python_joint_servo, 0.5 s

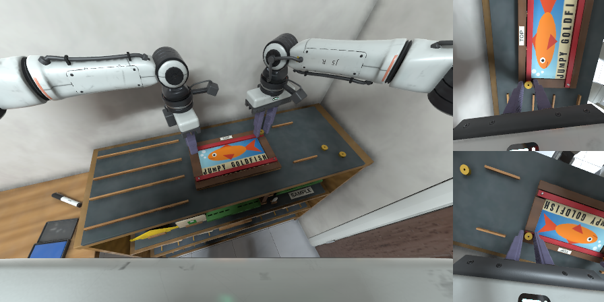R joints 93 22 -104 75 -84 79 27, 544 -122 50, 0 0 -100, -42 91 0, 27. L joints 90 29 -98 93 90 -82 1, 477 112 50, 0 0 -100, -90 -44 0, 27. Torso joints 321. Base. Head 0 54. Camera 143 0 488, 58 0 -81, 0 -100 0
right.servo_j([1.626, 0.385, -1.810, 1.302, -1.465, 1.374, 0.468])
right.gripper.move(0.027)
left.servo_j([1.570, 0.501, -1.709, 1.628, 1.563, -1.427, 0.009])
left.gripper.move(0.027)
torso.move(0.321)
base.move(0.000, 0.000, 0.000)
head.move(-0.001, 0.948)

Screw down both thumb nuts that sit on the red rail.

right.servo_j([1.598, 0.392, -1.769, 1.305, -1.499, 1.395, -0.699])
left.servo_j([1.547, 0.500, -1.684, 1.621, 1.548, -1.447, 1.182])
head.move(-0.003, 0.946)
